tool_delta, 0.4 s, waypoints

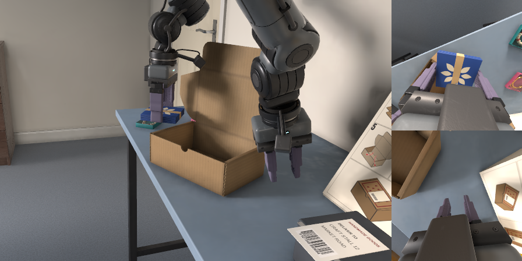R 184 298 637, 23 94 25, 97 -24 1, 34. L -71 269 895, 0 100 0, 20 0 98, 89. Base. Camera 382, 2 33 94, 100 -5 0

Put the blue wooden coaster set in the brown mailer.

R500500500 L439466502500500543490 B500500500
